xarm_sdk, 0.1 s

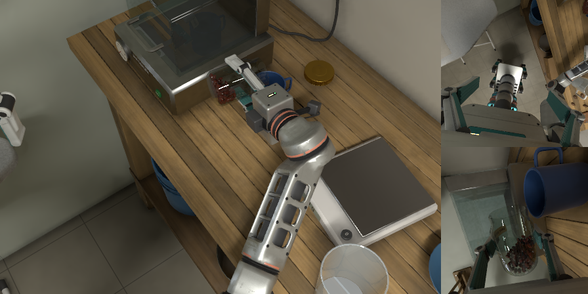R 734 -357 122, 85 48 -22, -18 -12 -98, 76. L 343 -16 454, 0 0 -100, 0 -100 0, 144. Camera 4 -347 926, 56 2 -83, 0 -100 -3
right.set_servo_cartesian([734.0, -357.3, 122.2, -102.7, -0.9, -60.1])
right.set_gripper_position(447)
left.set_servo_cartesian([342.9, -16.3, 454.3, 179.9, -0.1, 0.1])
left.set_gripper_position(850)

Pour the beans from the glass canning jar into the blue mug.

right.set_servo_cartesian([735.8, -360.5, 127.2, -102.0, 6.5, -60.6])
right.set_gripper_position(389)
left.set_servo_cartesian([342.9, -16.4, 454.3, 179.9, -0.1, 0.1])
